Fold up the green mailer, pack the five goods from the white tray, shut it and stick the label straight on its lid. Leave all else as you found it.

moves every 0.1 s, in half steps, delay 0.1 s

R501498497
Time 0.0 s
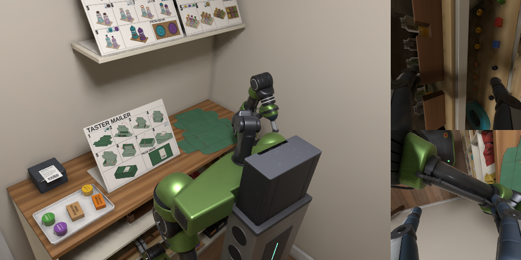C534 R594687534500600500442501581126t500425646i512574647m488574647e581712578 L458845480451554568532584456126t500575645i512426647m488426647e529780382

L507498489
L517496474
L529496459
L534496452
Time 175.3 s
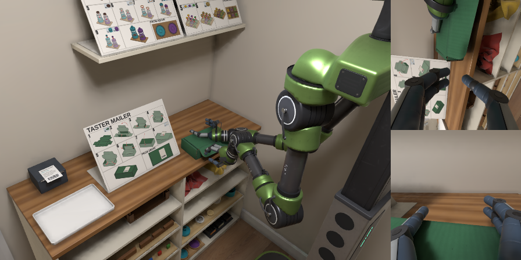C534 R526724595428508569568490572103t500439646i512560647m488560647e644687525 L536723531438553558539585464022t500520645i512481647m488481647e591692425

hold
hold
hold
hold
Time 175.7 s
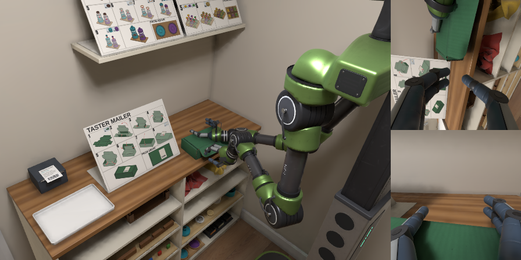C534 R526724595428507569568489572103t500439646i512560647m488560647e644687525 L536723531438553558539585464022t500520645i512481647m488481647e591692425

L499500503
hold
hold
hold
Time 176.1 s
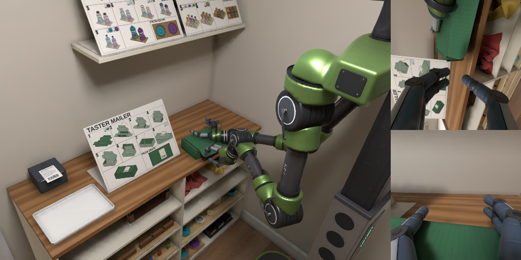C534 R526724595428507569568489572103t500439646i512560647m488560647e644687525 L536723531438553558539585464022t500520645i512481647m488481647e591692425

hold
R507506500493504500500 L505498492504508507500t500504500i500496500m500496500
R508506505481512488500 L507498484510516513500
R510500508473518481500 L507496477515522517500
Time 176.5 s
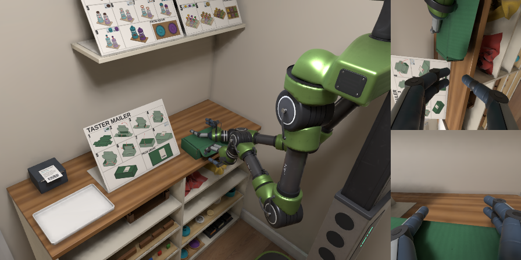C534 R526725595429509570569489572103t500439646i512560647m488560647e645687525 L536723531438552559538585464023t500520645i512481647m488480647e591692424

R508490509471520478500 L511494475517522518500
R508484509468518473500 L529488483516516516500
R504482507463512469500 L550484494514510512500
R503484505455506464500 L568480501513504511500
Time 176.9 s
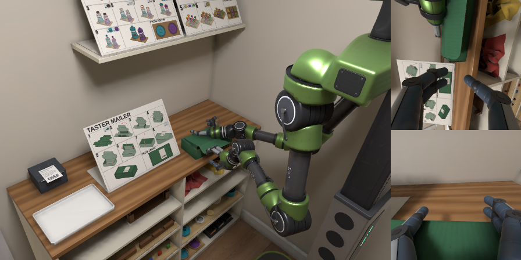C534 R527725597439534571574492567104t500439646i512560647m488560647e645687524 L538722528441540570526591469030t500524645i512477647m488477647e595690412

R504488507448504456500 L580476506513502511500
R502486508444502452500 L576478506512500509500
R501482509443502450500 L551484504509500507500
R499480510444502452500
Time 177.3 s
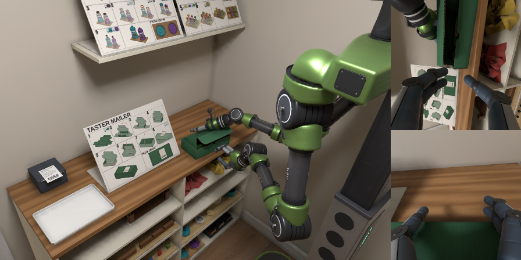C534 R526724597451565558573494568104t500439646i512560647m488560647e637683530 L550718529440532573520595475030t500524645i512477647m488477647e591688407

R499478510444502452500
R498480508452502459500
R500484504468500473500
hold
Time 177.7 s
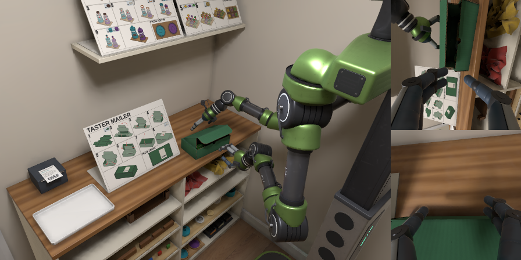C534 R526722598469587538573496569104t500439646i512560647m488560647e627675539 L552718529440531574519595476030t500524645i512477647m488477647e590688407

hold
hold
hold
hold
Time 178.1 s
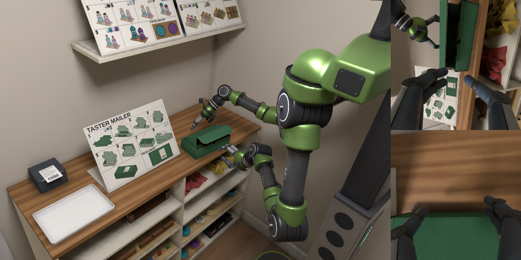C534 R527721598474591532572497569104t500439646i512560647m488560647e624671542 L552717529440531574519595476030t500524645i512477647m488477647e590688406

hold
R500498500 L494502517520500518500
R497496499499500498500 L486504536541500534500
R497494499498500497500 L483506550556500548500
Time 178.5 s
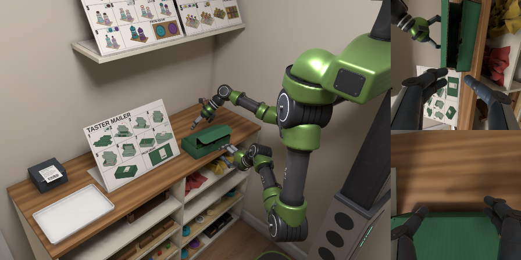C534 R526721598474591532572497569104t500439646i512560647m488560647e624671542 L551718531438525575515597481030t500524645i512477647m488477647e590688406

R496494500 L484504556563500551500
R496494500498498497500 L489506556562502549500
R497496502498498497500 L492506553557504545500
R500502500 L490504554545506536500
